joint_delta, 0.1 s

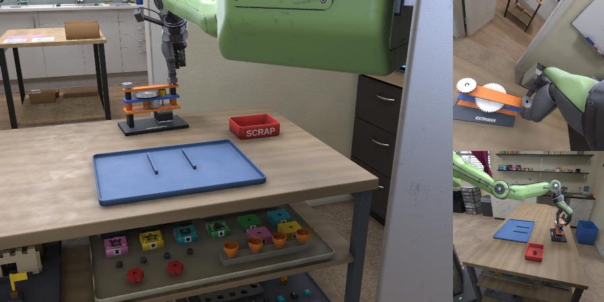R joints 53 29 44 -75 29, 647 -500 989, -11 6 -99, 64 -76 -11, 18, tips 15 24 124, 16 70 125, 7 44 64, -10 42 57. Torso joints 785. Base. Camera -136 445 1245, 51 -78 -36, -84 -54 -1

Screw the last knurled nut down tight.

R484490528526239502t500499500i499501500m500500508r500499504 B500500500
